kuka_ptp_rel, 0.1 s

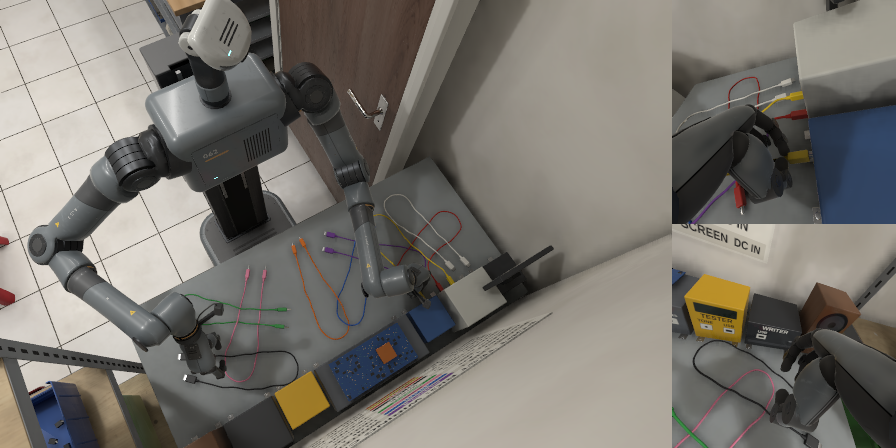R joints -4 61 0 119 -134 70 -124, 486 -282 136, 2 26 -97, 91 -41 -9, 13, tips 17 26 108, 26 67 109, 6 44 75, -13 40 67. L joints 28 16 -22 75 -5 -104 135, 613 293 37, 30 -6 -95, 33 -93 16, 0, tips 16 -38 107, 24 -53 110, 6 -44 64, -13 -42 57. Torso joints 748. Base. Camera 674 -149 1342, -26 25 -93, 53 84 7

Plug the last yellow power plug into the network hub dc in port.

R: PTP_REL {A1 0.05, A2 -0.01, A3 -0.04, A4 -0.08, A5 0.01, A6 -0.02, A7 -0.04}
